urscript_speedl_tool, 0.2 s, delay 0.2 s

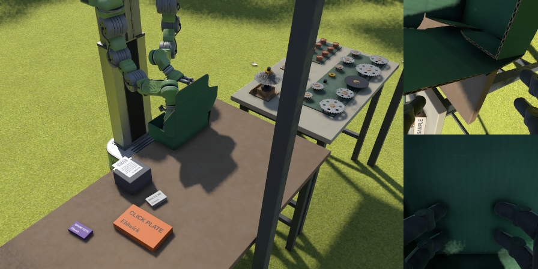R -114 1203 1486, 8 100 -5, 61 -1 79, 52, tips 18 -34 146, 18 34 146, -18 34 146, -18 -34 146. L -57 1123 1719, 64 68 -35, -65 73 22, 109, tips 19 61 147, 18 -64 146, -18 -61 146, -18 61 147. Base. Camera 2002, 1 63 78, 100 -1 0

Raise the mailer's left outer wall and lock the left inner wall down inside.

speedl(in_tool([0.000, 0.000, 0.000, 0.00, 0.00, 0.00]), a=5) # right
rq_move(105) # right
set_thumb([0.000, 0.000, 0.000]) # right
set_index([0.000, 0.000, 0.000]) # right
set_middle([0.000, 0.000, 0.000]) # right
set_ring([0.000, 0.000, 0.000]) # right
speedl(in_tool([0.083, 0.000, 0.004, -0.07, 0.36, 0.06]), a=5) # left
rq_move(39) # left
set_thumb([0.000, 0.000, 0.000]) # left
set_index([0.000, 0.000, 0.000]) # left
set_middle([0.000, 0.000, 0.000]) # left
set_ring([0.000, 0.000, 0.000]) # left
set_base([0.000, 0.000, 0.00])
